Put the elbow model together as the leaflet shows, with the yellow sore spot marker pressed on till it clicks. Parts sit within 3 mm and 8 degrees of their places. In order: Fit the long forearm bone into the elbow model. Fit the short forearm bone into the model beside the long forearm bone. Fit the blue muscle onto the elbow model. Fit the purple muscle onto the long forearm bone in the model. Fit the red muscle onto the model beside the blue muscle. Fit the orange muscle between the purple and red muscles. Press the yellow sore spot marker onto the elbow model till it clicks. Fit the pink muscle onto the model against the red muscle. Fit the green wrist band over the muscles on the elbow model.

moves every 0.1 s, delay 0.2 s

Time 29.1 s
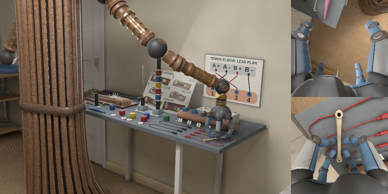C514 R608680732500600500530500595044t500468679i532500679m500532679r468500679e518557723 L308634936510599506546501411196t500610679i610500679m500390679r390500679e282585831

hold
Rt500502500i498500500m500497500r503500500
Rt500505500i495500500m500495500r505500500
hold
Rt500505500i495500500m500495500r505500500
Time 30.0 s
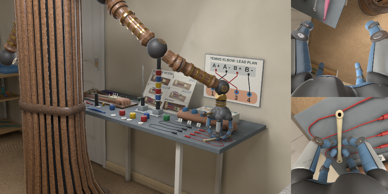C514 R608680732500600500530500595028t500476679i525500679m500525679r475500679e518557723 L308634936510599506546501411196t500610679i610500679m500390679r390500679e282585832

Rt500505500i495500500m500495500r505500500
Rt500499500i495500500m500499500r505500500
R498501500t500502498i497500498m500497498r503500498
Rt500506497i493500496m500492496r507500496
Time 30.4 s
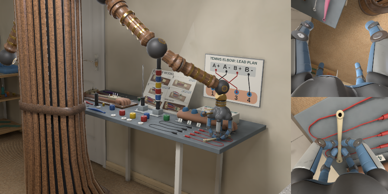C514 R608679732500600500530500595020t500480679i521500679m500521679r480500680e518557723 L308634936510599506546501411196t500610679i610500679m500390679r390500679e282585832

Rt500509496i490500494m499488494r511501494
Ri490499494r510501494
hold
hold
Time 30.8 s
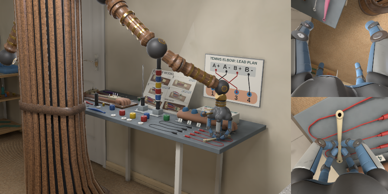C514 R608680732500600500530500595017t500482678i519501678m501519678r482499678e518557723 L308634936510599506546501411196t500610679i610500679m500390679r390500679e282585832

R498487500500501500500i492497496r507503496
R497474501
R491466503500503498500
R484464506500505496500i493496496r506504497
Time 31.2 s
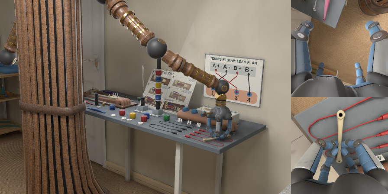C514 R607678732500600500531500595016t500482678i517502677m501518678r484498677e517556721 L308634936509599506546501411196t500610679i610500679m500390679r390500679e282585832

R479466508499507495500
R473471512499508493500t500507496i493495496e460508473
R468476516500509491500e453514477
R462479520500511489500
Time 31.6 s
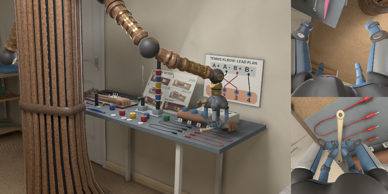C514 R601661735507600497539499592015t500482678i517502677m501518678r484498677e500556704 L307634936510599506546501411196t500610679i610500679m500390679r390500679e282585831

R458480523500512487500i493494496m497491494r506505497
R455483527502512487500
R454486529503511487500
R454488530503510487500
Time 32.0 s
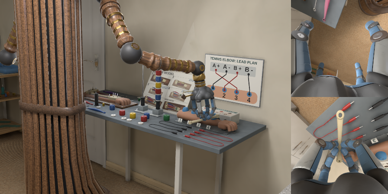C514 R585652744525597494553491585015t500482678i517501677m501517677r484499677e475565699 L308634936510599506546501411196t500610679i610500679m500390679r390500679e282585831

R455490531504509488500i493493497m496492496
R456492533506507489500
R457493534506506489500e452508506
R458493534507505490500
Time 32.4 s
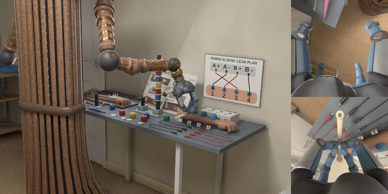C514 R568647756541591494561478576015t500482678i517501677m501517677r484499677e455571701 L307634936510599506546501411196t500610679i610500679m500390679r390500679e282585831

R459494534508504491500
R460495534509503493500
R460496535510502494500
R461497535511500495500e469493500
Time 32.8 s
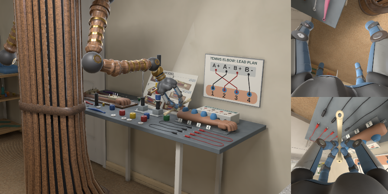C514 R548643774557582500561458567015t500482678i517501677m501517677r484499677e430574705 L307634936510599506546501411196t500610679i610500679m500390679r390500679e282585831

R461497535512500496500t501508496i493493496m495492496r506506497e472492499
R462497535513499498500
R463497536513498499500
R464498536514498502500
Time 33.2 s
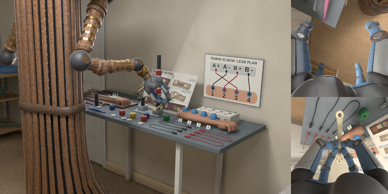C514 R533642789563577510558445559015t500482678i517501677m501517677r484499677e420572706 L307634936510599506546501411196t500610679i610500679m500390679r390500679e282585831

R464498536514497505500
R465498536513496507500
R466499537513496508500e502498496
R467499537513496509500e506500497
